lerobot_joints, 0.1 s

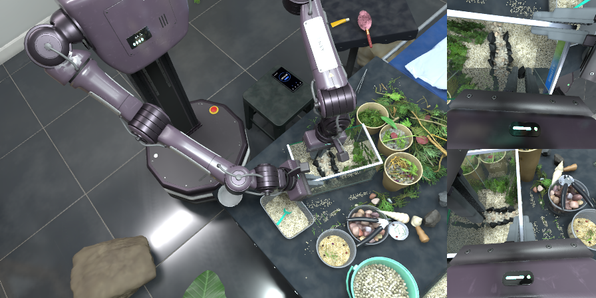R joints 39 -14 -11 35 -37 -34 -15, 642 136 130, 33 67 -67, 90 -44 0, 6. L joints 80 25 -107 55 -67 14 96, 579 195 141, -7 -14 -99, -43 -89 16, 13. Torso joints 684. Camera 857 -195 1155, -43 16 -89, 62 77 -16
{"right_j1.pos": 39.1, "right_j2.pos": -13.7, "right_j3.pos": -11.0, "right_j4.pos": 35.2, "right_j5.pos": -36.9, "right_j6.pos": -33.7, "right_j7.pos": -15.2, "right_grip.pos": 6, "left_j1.pos": 80.4, "left_j2.pos": 24.7, "left_j3.pos": -107.3, "left_j4.pos": 54.6, "left_j5.pos": -66.5, "left_j6.pos": 13.7, "left_j7.pos": 96.2, "left_grip.pos": 12, "t1.pos": 684.4}

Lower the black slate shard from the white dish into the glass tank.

{"right_j1.pos": 39.2, "right_j2.pos": -13.7, "right_j3.pos": -10.9, "right_j4.pos": 35.2, "right_j5.pos": -36.9, "right_j6.pos": -33.8, "right_j7.pos": -15.2, "right_grip.pos": 0, "left_j1.pos": 76.1, "left_j2.pos": 21.7, "left_j3.pos": -107.8, "left_j4.pos": 49.7, "left_j5.pos": -63.0, "left_j6.pos": 13.1, "left_j7.pos": 95.1, "left_grip.pos": 0, "t1.pos": 684.5}
